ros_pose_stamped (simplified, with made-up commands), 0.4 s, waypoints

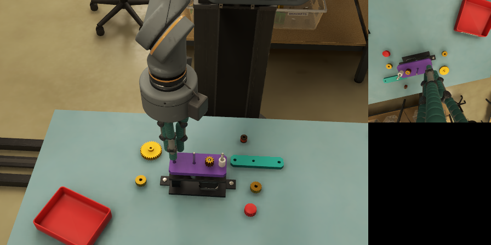R 600 -127 123, -1 1 -100, 51 -86 -1, 13. Base. Camera 1155 -46 857, -65 -7 -76, -8 100 -2
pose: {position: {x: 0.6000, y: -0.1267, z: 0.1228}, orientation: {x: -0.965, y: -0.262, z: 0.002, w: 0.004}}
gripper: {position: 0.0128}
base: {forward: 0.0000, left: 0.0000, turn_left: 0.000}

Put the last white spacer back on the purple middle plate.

pose: {position: {x: 0.5995, y: -0.1269, z: 0.1024}, orientation: {x: -0.965, y: -0.262, z: 0.002, w: 0.004}}
gripper: {position: 0.0093}
